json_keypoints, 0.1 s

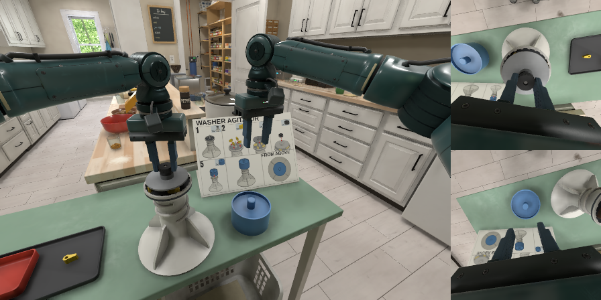R 533 -212 291, 0 0 -100, -16 99 0, 44. L 520 21 259, -2 0 -100, 21 98 0, 30. Base. Camera 117 -22 501, 86 -22 -47, -25 -97 0
{"right": {"points": [533.2, -213.0, 411.0, 538.4, -244.0, 290.9, 528.1, -181.0, 291.1]}, "left": {"points": [521.9, 20.7, 379.1, 525.3, 45.3, 259.1, 514.9, -3.6, 259.1]}, "base": [0.0, 0.0, 0.000]}

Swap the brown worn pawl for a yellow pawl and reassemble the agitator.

{"right": {"points": [534.0, -213.4, 410.5, 539.1, -244.2, 290.4, 528.7, -181.2, 290.7]}, "left": {"points": [522.8, 19.8, 380.1, 519.5, 30.9, 260.2, 524.7, 11.6, 260.0]}, "base": [0.0, 0.2, 0.000]}
